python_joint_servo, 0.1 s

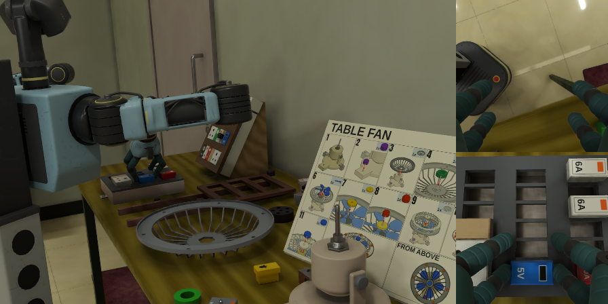R joints 95 47 -99 138 72 -60 126, 356 -24 70, 24 41 -88, 86 -51 0, 35, tips 19 -26 131, 19 26 131, -19 28 131, -19 -28 131. L joints 121 80 -105 136 106 -112 -84, 292 313 150, -17 20 -97, 77 64 0, 77, tips 19 47 131, 19 -46 131, -19 -47 131, -19 47 131. Torso joints 598. Base. Camera -727 -1148 481, 78 58 -23, 59 -81 -6
right.servo_j([1.653, 0.820, -1.730, 2.404, 1.253, -1.050, 2.201])
right.gripper.move(0.035)
right.move_thumb(0.019, -0.026, 0.131)
right.move_index(0.019, 0.026, 0.131)
right.move_middle(-0.019, 0.028, 0.131)
right.move_ring(-0.019, -0.028, 0.131)
left.servo_j([2.120, 1.402, -1.838, 2.373, 1.859, -1.958, -1.465])
left.gripper.move(0.077)
left.move_thumb(0.019, 0.047, 0.131)
left.move_index(0.019, -0.046, 0.131)
left.move_middle(-0.019, -0.047, 0.131)
left.move_ring(-0.019, 0.047, 0.131)
torso.move(0.598)
base.move(0.000, 0.000, 0.000)

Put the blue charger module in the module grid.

right.servo_j([1.650, 0.820, -1.733, 2.402, 1.248, -1.047, 2.200])
right.gripper.move(0.062)
right.move_thumb(0.019, -0.043, 0.131)
right.move_index(0.019, 0.043, 0.131)
right.move_middle(-0.019, 0.028, 0.130)
right.move_ring(-0.019, -0.027, 0.130)
left.servo_j([2.121, 1.400, -1.838, 2.371, 1.860, -1.958, -1.465])
left.move_index(0.019, -0.047, 0.131)
left.move_ring(-0.019, 0.046, 0.131)
